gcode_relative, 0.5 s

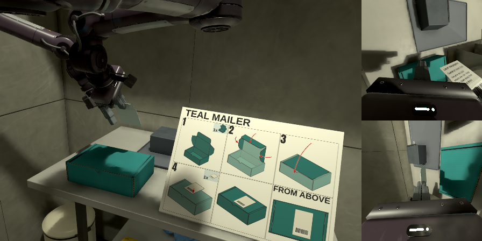R 497 -98 251, 71 0 -71, -71 0 -71, 0. L 577 -12 159, 16 -47 -87, -28 -86 42, 0. Base. Camera -135 -466 454, 91 26 -32, 29 -95 7

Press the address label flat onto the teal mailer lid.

T1 G91 G1 X2.6 Y-1.0 Z-1.1 A-0.1 B0.1 C0.0 S0.2
T2 G91 G1 X2.6 Y-1.3 Z-1.7 A0.0 B0.1 C0.0 S0.2
M100 (base) -33.4 24.4 0.4
